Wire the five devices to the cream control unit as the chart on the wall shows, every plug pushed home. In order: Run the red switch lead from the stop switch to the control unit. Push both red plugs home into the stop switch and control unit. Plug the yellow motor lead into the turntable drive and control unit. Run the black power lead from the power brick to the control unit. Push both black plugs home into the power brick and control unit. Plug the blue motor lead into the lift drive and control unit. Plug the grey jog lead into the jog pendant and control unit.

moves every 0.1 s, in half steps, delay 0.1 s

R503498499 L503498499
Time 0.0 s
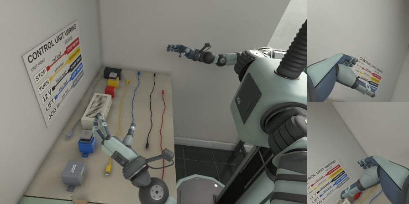C538 R539594485417500444445487582080t513490603i518589604m503590605r489590602e661586481 L486592340486491599591539517080t513510603i518411604m503411605r489410602e554576259

hold
Li501500500r500509501
Lm501500500r500536496
Li502500500m502500500r502554473
Lr502545457
Lr502521462
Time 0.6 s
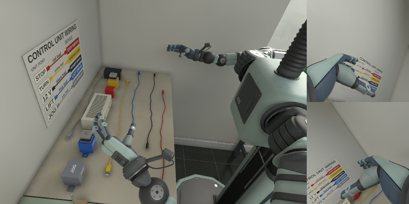C538 R539594485417500444445487582080t513490603i518589604m503590605r489590602e661586481 L486592340486491599591539517080t513510603i519411604m505411605r490457588e554576259

Lr501504480
hold
Lr500500496
Lr500499496
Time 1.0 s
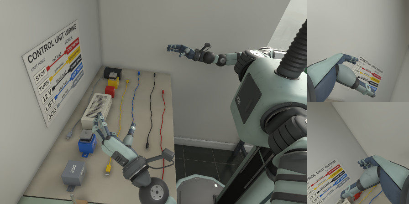C538 R539594485417500444445487582080t513490603i518589604m503590605r489590602e661586481 L486592340486491599591539517080t513511603i520411604m505411605r492467559e554576259

Ri501500500r500491501
Rm501500500r500464495
Ri502500500m502500500r502446473
Rr502456456
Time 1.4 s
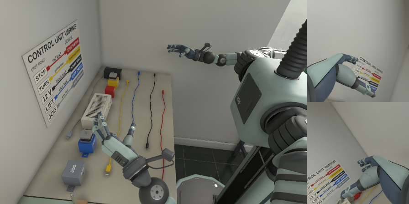C538 R539594485417500444445487582080t513490603i519589604m504590605r489566601e661586481 L486592340486491599591539517080t513511603i520411604m505411605r492466555e554576259

Rr502480460
Rr501497478
hold
Rr500500497
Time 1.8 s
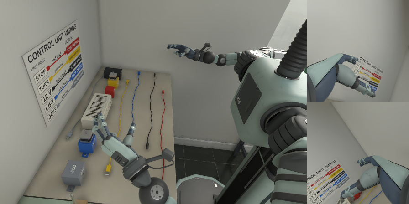C538 R539594485417500444445487582080t513489603i520589604m505590605r492534557e661586481 L486592340486491599591539517080t513511603i520411604m505411605r492466555e554576259

R502494501 L502494501
R502480501e499482502 L502480501e498480499
R503464499e500466500 L503462499e500466500
R503452499e500458500 L503452499e503458499
